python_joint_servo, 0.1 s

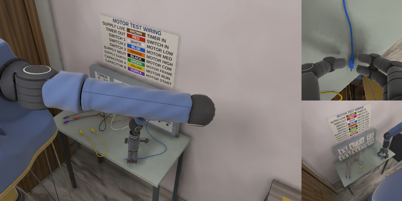R joints 78 70 -123 123 -50 -21 -73, 425 -404 23, -5 10 -99, -89 -45 0, 22, tips 0 -23 159, 15 21 160, -15 22 160. Torso joints 905. Camera -417 -861 1178, 73 30 -61, 40 -91 3
arm.servo_j([1.353, 1.223, -2.144, 2.145, -0.878, -0.361, -1.267])
arm.gripper.move(0.022)
arm.move_thumb(0.000, -0.023, 0.159)
arm.move_index(0.015, 0.021, 0.160)
arm.move_middle(-0.015, 0.022, 0.160)
torso.move(0.905)

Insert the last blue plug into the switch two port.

arm.servo_j([1.329, 1.209, -2.145, 2.124, -0.852, -0.367, -1.290])
arm.move_thumb(0.000, -0.024, 0.159)
arm.move_index(0.015, 0.022, 0.160)
arm.move_middle(-0.015, 0.021, 0.160)
